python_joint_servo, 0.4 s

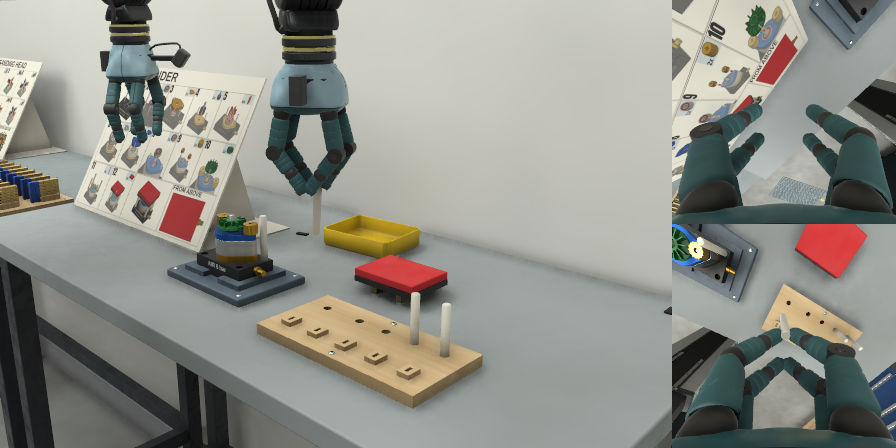R joints 83 68 -110 128 -109 71 -57, 349 -241 1064, 0 0 -100, 50 -86 0, 3, tips 18 -8 131, 19 12 132, -19 5 130, -19 -6 130. L joints 80 57 -104 122 -107 74 -74, 374 190 1069, 0 0 -100, -79 -61 0, 44, tips 19 30 131, 19 -30 131, -19 -31 131, -19 30 131. Torso joints 930. Base. Camera -198 -835 1258, 67 68 -29, 71 -70 -1
right.servo_j([1.441, 1.195, -1.912, 2.230, -1.906, 1.244, -0.997])
right.gripper.move(0.003)
right.move_thumb(0.018, -0.008, 0.131)
right.move_index(0.019, 0.012, 0.132)
right.move_middle(-0.019, 0.005, 0.130)
right.move_ring(-0.019, -0.006, 0.130)
left.servo_j([1.390, 0.993, -1.811, 2.133, -1.874, 1.296, -1.292])
left.gripper.move(0.044)
left.move_thumb(0.019, 0.030, 0.131)
left.move_index(0.019, -0.030, 0.131)
left.move_middle(-0.019, -0.031, 0.131)
left.move_ring(-0.019, 0.030, 0.131)
torso.move(0.930)
base.move(0.000, 0.000, 0.000)

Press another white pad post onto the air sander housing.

right.servo_j([1.396, 0.814, -1.847, 2.205, -1.914, 1.325, -0.638])
right.gripper.move(0.000)
right.move_thumb(0.018, 0.002, 0.127)
right.move_index(0.019, -0.006, 0.124)
right.move_middle(-0.019, -0.006, 0.124)
right.move_ring(-0.019, 0.005, 0.124)
left.servo_j([1.390, 0.995, -1.811, 2.135, -1.874, 1.296, -1.292])
